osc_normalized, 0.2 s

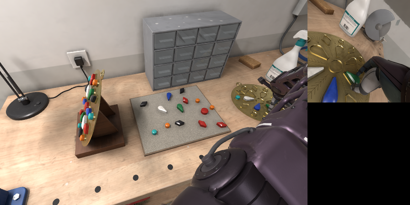R 74 -752 903, 0 1 -100, -40 -92 -1, 14, tips 12 21 105, 13 56 106, 6 38 52, -9 36 47, -19 35 43. Base. Head -43 46. Camera 108 -60 1407, 51 -47 -72, -68 -73 0

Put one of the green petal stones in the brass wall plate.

[0.038, 0.032, 0.097, 0.002, -0.001, 0.056, 0.43, 0.000, -0.017, 0.000, -0.001, 0.034, 0.000, 0.000, -0.010, 0.032, 0.002, 0.001, 0.015, 0.001, -0.010, 0.012, 0.000, 0.000, 0.000, 0.000, 0.000]
